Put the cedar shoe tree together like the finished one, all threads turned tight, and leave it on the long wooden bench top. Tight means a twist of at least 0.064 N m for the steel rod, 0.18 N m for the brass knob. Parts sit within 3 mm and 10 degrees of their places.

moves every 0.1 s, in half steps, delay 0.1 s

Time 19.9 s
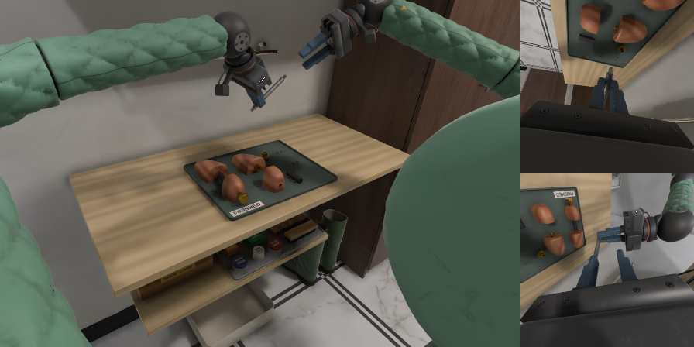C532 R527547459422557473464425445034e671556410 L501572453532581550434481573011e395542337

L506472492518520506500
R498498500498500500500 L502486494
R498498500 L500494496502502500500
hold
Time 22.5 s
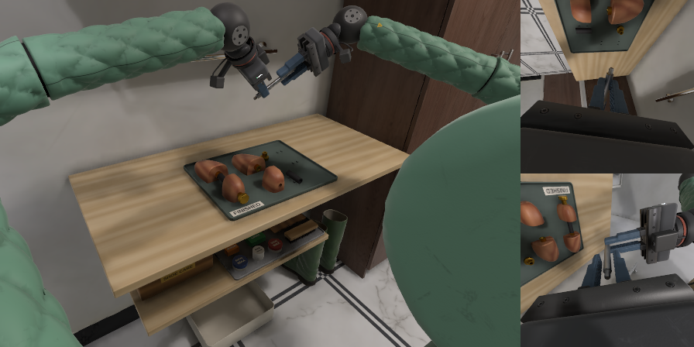C532 R513557455423557473464425444012e665558414 L503566452536575555448467579011e393542335

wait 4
L500496496500500500517
hold
hold
hold
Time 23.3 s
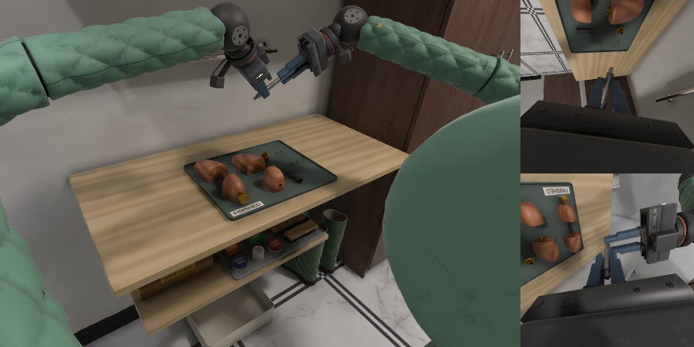C532 R513557455423557473464425444011e665558414 L503565452536575555448467579027e393542335

R498496496
hold
L492498494
L482498488
L462500475
L439502459e459520461
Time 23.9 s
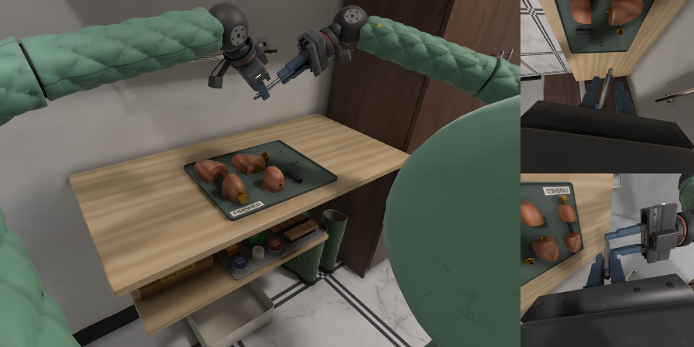C532 R513557455423557473464425444011e665557414 L502566451536575555448467579028e392543334

R500498494504502500500 L415504447e443524441
R502500490508502500500 L401504439e435530427
R510506482520500502500 L409514449494494498540e449532441
R520518474538500505500 L428526469486484494540e469528466
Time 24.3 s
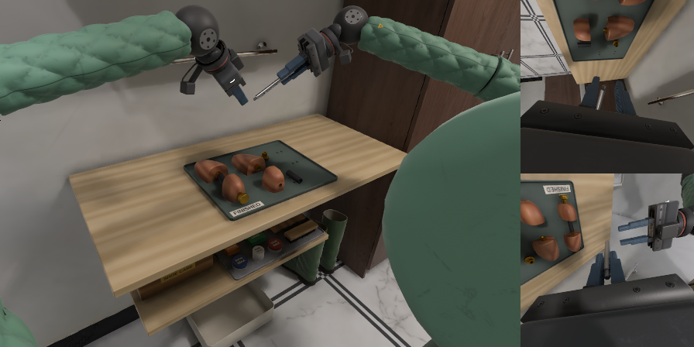C532 R513558454422558475464427442011e666557413 L486567441536575555448467579028e380546321

R533528462556502505500 L464542501474470490540e500514508
R543536451572502503500 L495558534460456485540e535496553
R545536445578502499500 L521570558452442485529
R545536445580502495500 L533580572448430485500
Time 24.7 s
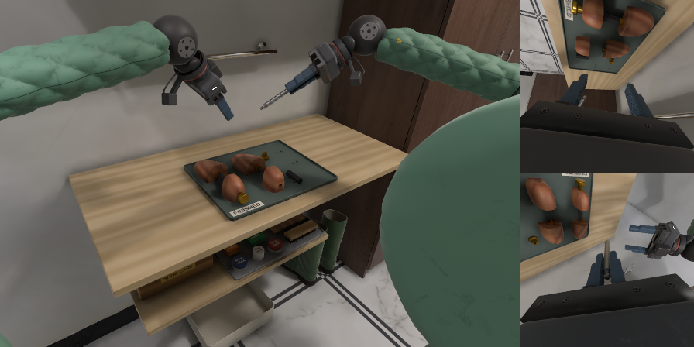C532 R519563447420560498465451420011e679559405 L477575440532581549432484571071e378548319

R537530451566502493500e549508459 L537582579450424487500
R525520464548502491500 L535582579452424491500
R512510476530502492500 L537580579456422495500e616498614
R504504488 L537578577460420501500e626504610
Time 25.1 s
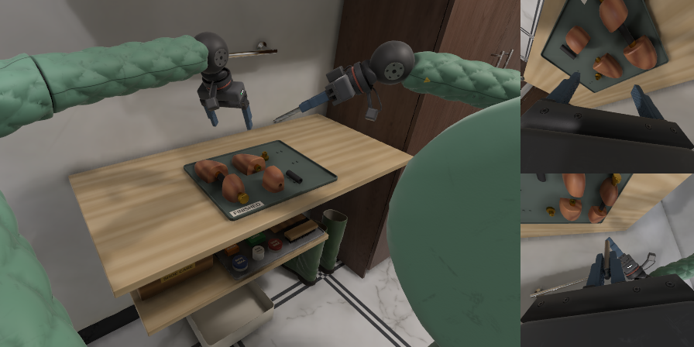C532 R527570438423557527463494407011e690561396 L484593457520593530405511528093e396545340

R502498494 L539578577462418505500e636514608
L537578573466422507500e637532602
L531572564474432510500e629538590
L521564546482448510500e603542568
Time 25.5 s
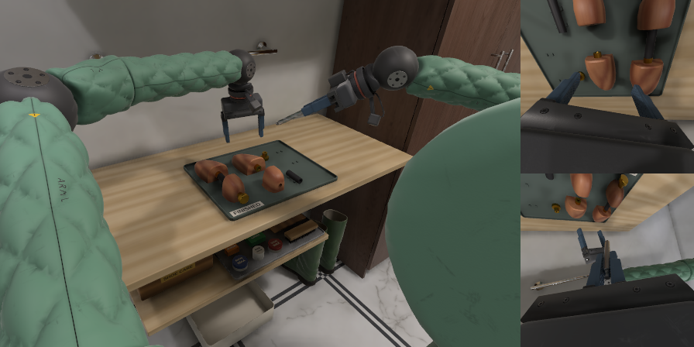C532 R528571437424557531462500407011e691561395 L492610473506599509405509469093e421547360

R496496494502500500500 L514546526490466508500e573538547
L506530512496484504500e546532531
L500514502500494502500
L498504498
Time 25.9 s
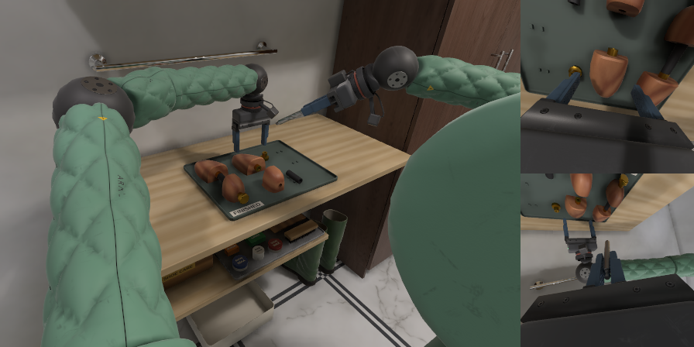C532 R528571437424557531462501407011e691561395 L495621480500600500417500444093e434551369

hold
hold
hold
L500496498
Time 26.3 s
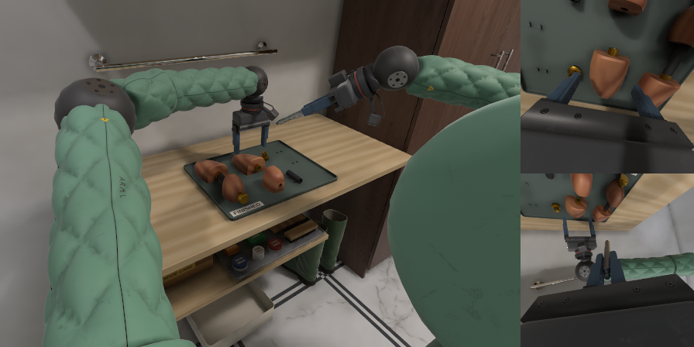C532 R528571437424557531462500407011e691561395 L496622481500600500418500443093e435552369

hold
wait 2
L498502496
L498508496500500500507
L498518496
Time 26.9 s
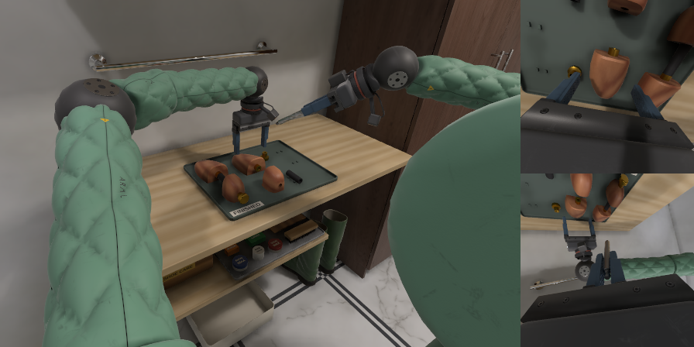C532 R528571437424557531462500407011e691561395 L495622481500600500417500443093e435552369

L496526496
L496532494500502498500
L496536494
L498538496e514530514
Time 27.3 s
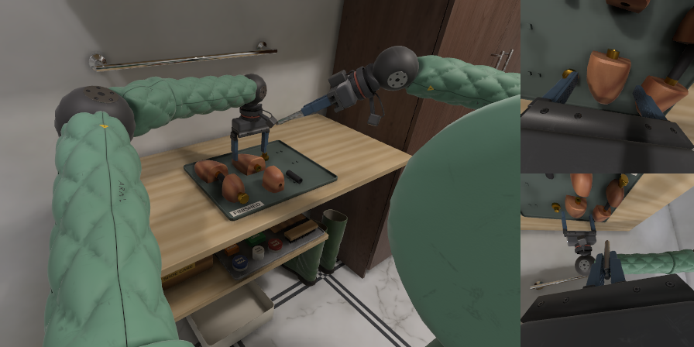C532 R528571437424557531462500407011e691561395 L495628480500600500417500444100e434555370

L498532498e518528516
L500526498e516528514
L500524496
L498516496
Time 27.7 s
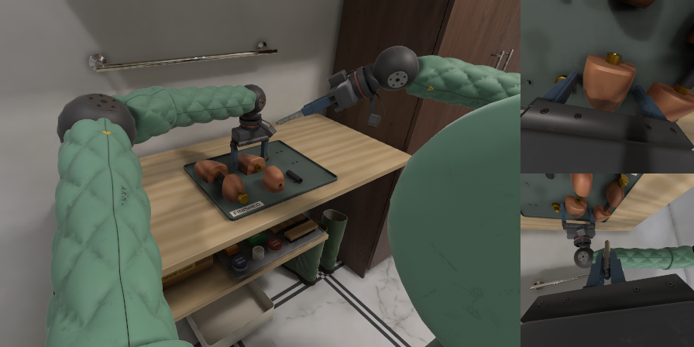C532 R528571437424557531462500407011e691561395 L495636480500600500417500444100e433558370

L498508498
L498500498
hold
L500496496500500500460
L500496498500500500460
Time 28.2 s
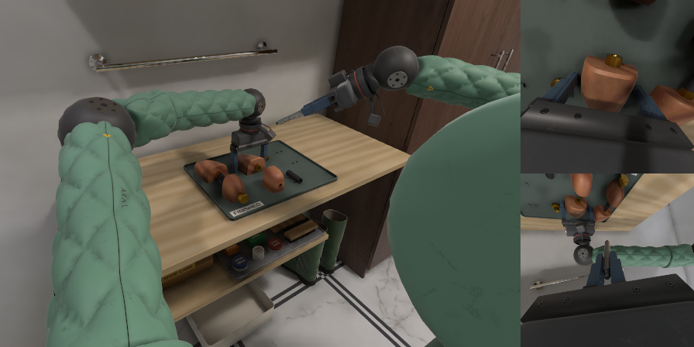C532 R528571437424557531462500407011e691561395 L495638480500600500417500444100e433560370

L498496498500500500460
L498496498500500500460
L498498496500500500490
L500498496500500500490
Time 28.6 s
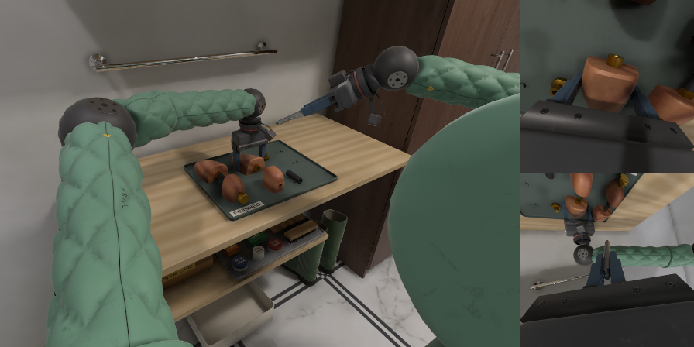C532 R528571437424557531462500407011e691561395 L495638480500600500417500444083e433560370

L500498498500500500490
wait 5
L498488496
L498474496
L498450498
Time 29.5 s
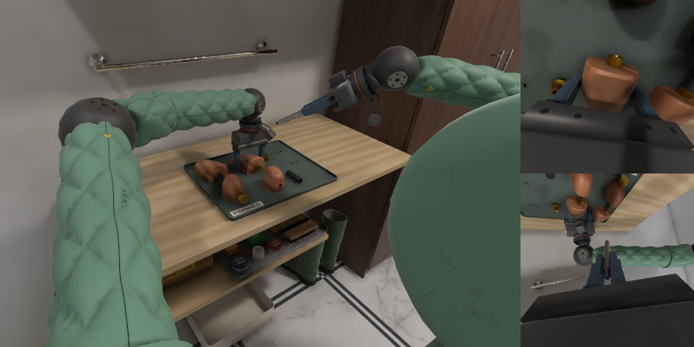C532 R528571437424557531462500407011e691561395 L495637480500600500417500444083e433560371

L500432496500498500500e518480502
L500418486496494496500e514474500
L500412474490490492500e506478496
L499418454480480486500e494492496
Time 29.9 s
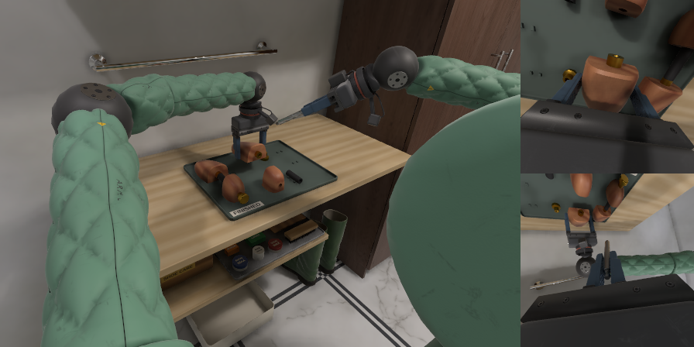C532 R528571437424557531462500407011e691561395 L495623479502600498419500442083e433554369

L499426434468472480500e482502490
R498496498 L501438414456464473500e472514490
L501442402448460473500e464524487
L505446406448462477500e466526487
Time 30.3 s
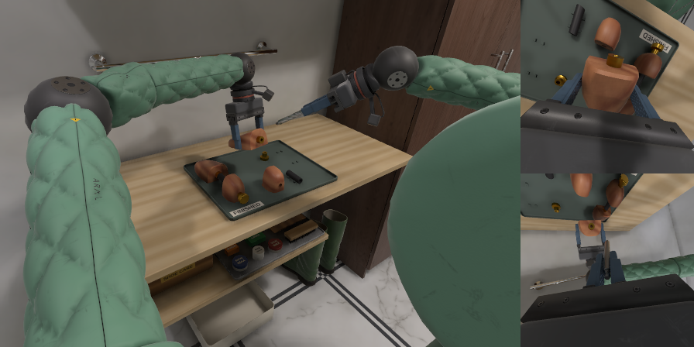C532 R528571437424557531462500407011e691561395 L495609465520595477433496426083e427550365

L507448414452466481500e472520490
L515452430462476485500
L523460448474486492500
L527470466486492496500
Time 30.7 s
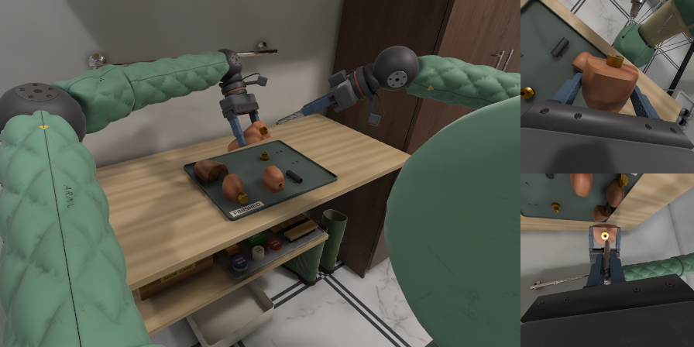C532 R528571437424557531462500407011e691561395 L498600449537582457448480417083e418552360

L524474478
L516482488
L510488492
hold
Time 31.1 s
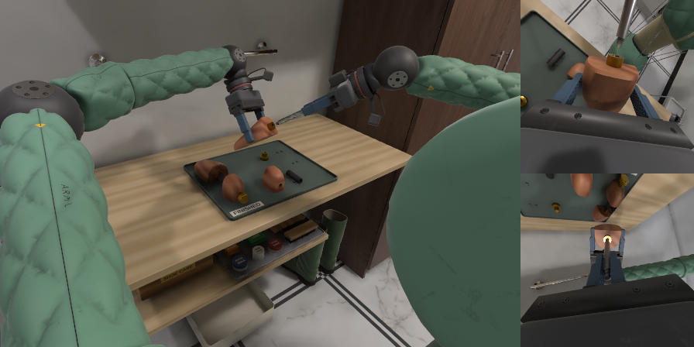C532 R528571437424557531462500407011e691561395 L502596446539580454450477417083e418551360

hold
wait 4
R498500498
R496500498
R496502498500498500500
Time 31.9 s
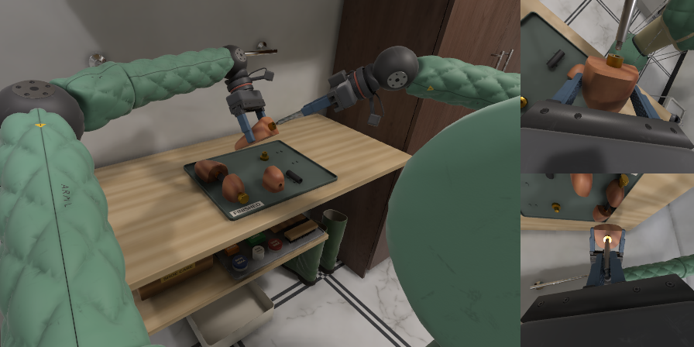C532 R528572437424557531462500407011e691561395 L503596445539580454450477417083e418551360

R496500498
R496500498
R494500498
R494500498
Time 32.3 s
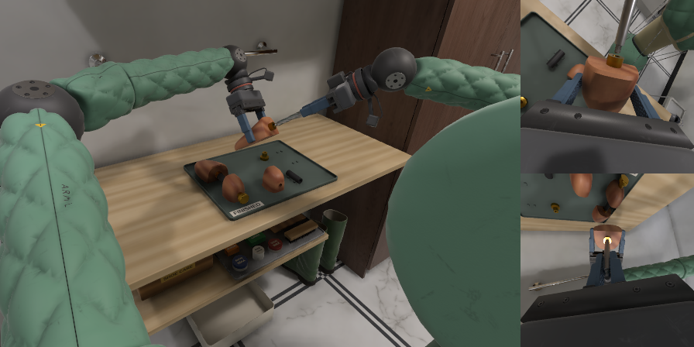C532 R527572437423557530463500407011e691561395 L503596446539580454450477417083e418551360

R494500498
R494500498
R494500498
R494498498
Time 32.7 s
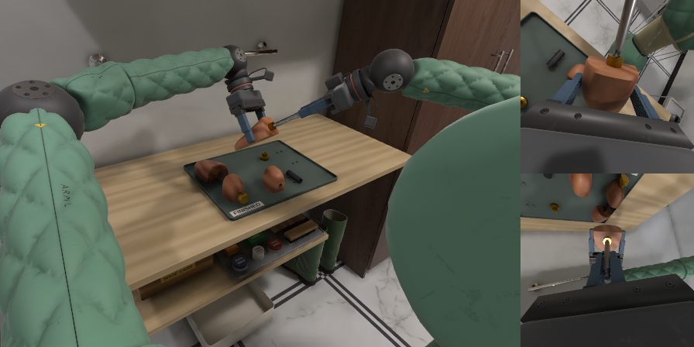C532 R526573438423557531463500407011e690561396 L503596445539580454450477417083e418551360

R496498498
R496500500
R494500498
R500496496
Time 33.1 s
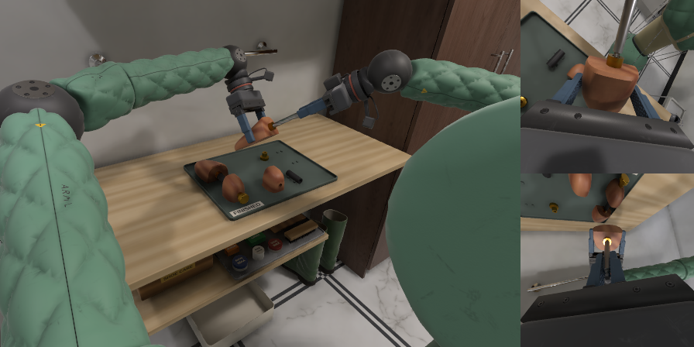C532 R526573438423557530463500407011e690561397 L503596446539580455450477417083e418551360

R500496496
hold
hold
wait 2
R498496496466526513500
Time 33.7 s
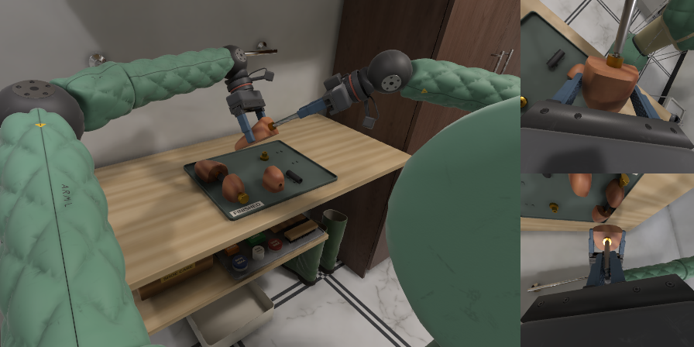C532 R526573438423557531463500407011e690561397 L503596446539580454450477417083e418551360

R498496496432550529500
R498496498415562535500
R498496498413564535500e494500506
R498498498413564537500
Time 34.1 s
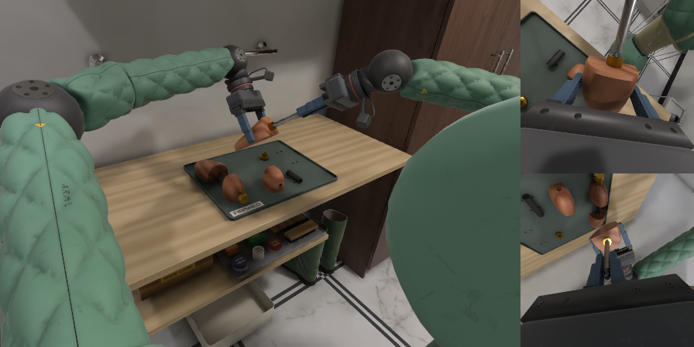C532 R526573438423557530440454435011e690562397 L503596446539580454450477417083e418551360

R498498496413564537500
R498496496415562535500e496500504
R498496498413564535500
R498498498413564535500
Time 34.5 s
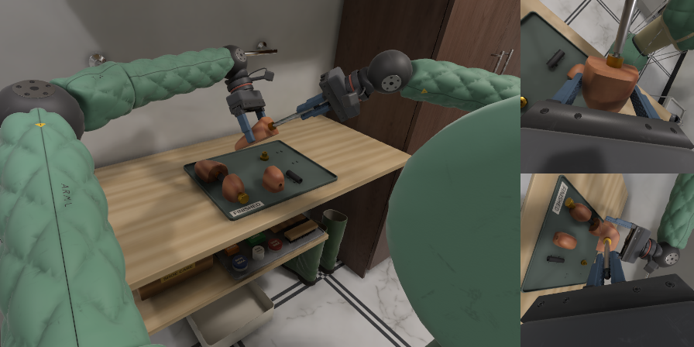C532 R526573438423556530442418505011e690562397 L503596446539580454450477417083e418551360

R498498496415564537500
R500498496415564535500e496502504
R500496498413562535500
R498496498411564537500
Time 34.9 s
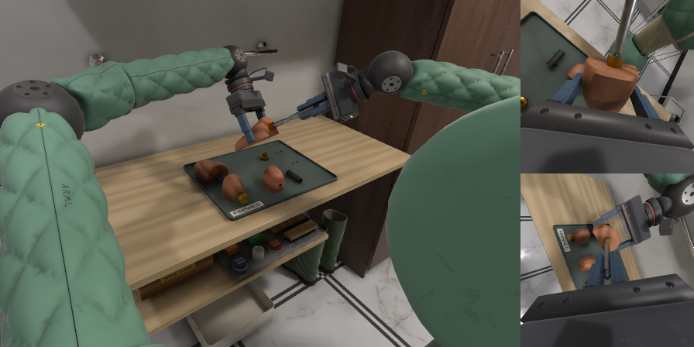C532 R526573438423556531480433572011e690562397 L503596446539580454450477417083e418551360

R498498496413564535500e494502506
R498498496413564535500
R498498496413564537500
R498496498415562535500e494502506
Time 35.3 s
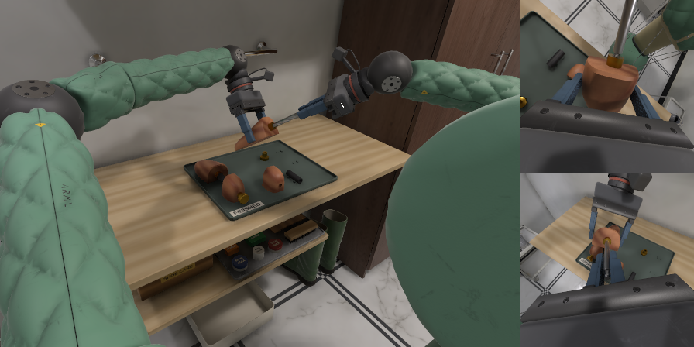C532 R526573438423556531530489595011e690562397 L503596445539580454450477417083e418551360

R498496498413564535500
R498496496411564535500
R498498496413564537500e496502504
R498498496415562537500
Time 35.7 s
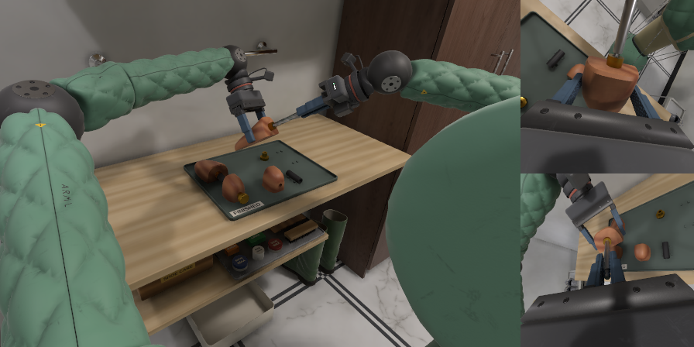C532 R526573438423556531562552559011e690562397 L503596445539580454450477417083e418551360

R498496496413564535500
R498496498413564535500
R498498498413564537500e492500506
R498498498413562537500
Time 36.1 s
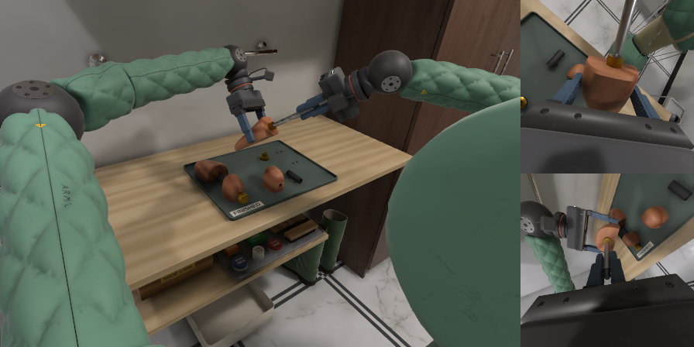C532 R526573438423556531555582487011e689562397 L503596446539580454450477417083e418551360

R498496496413564535500
R498496496415562535500
R498498496438546525500e496498504
R498498498470520514500
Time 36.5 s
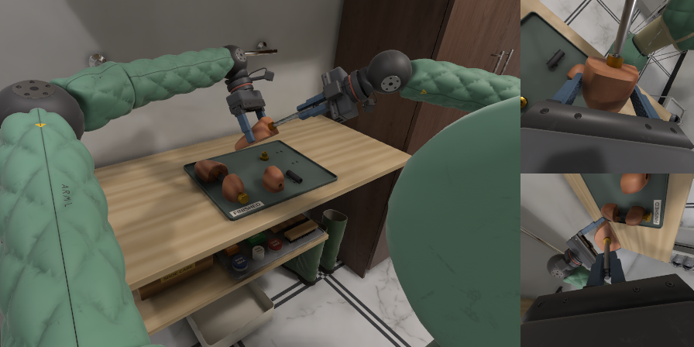C532 R526573438424556531515563424011e689562397 L503596445539580454450477417083e418551360

hold
R498496496500500500500
hold
R498496496500500500511
